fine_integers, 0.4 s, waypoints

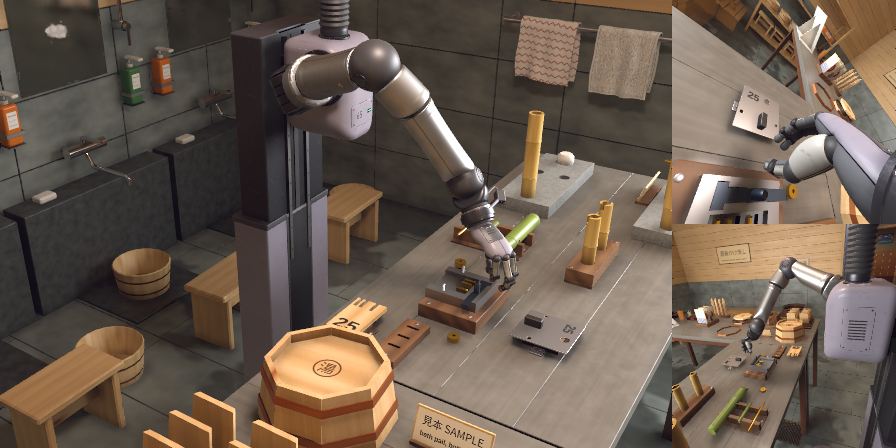R 544 -173 93, 5 3 -100, 87 -49 3, 23, tips 13 21 104, 20 58 105, 5 57 105, -8 34 55. Base. Camera 1026 -1450 874, -50 74 -44, 83 56 0
54390,-17300,9346,-27069,-15898,-914,2327,1253,2146,10439,1999,5769,10495,487,5698,10500,-831,3413,5530,0,0,0

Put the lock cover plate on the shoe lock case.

61170,-17800,8483,-31228,-2284,-2481,2312,1270,2158,10436,1997,5777,10493,484,5706,10497,-829,3413,5540,-3,8,0
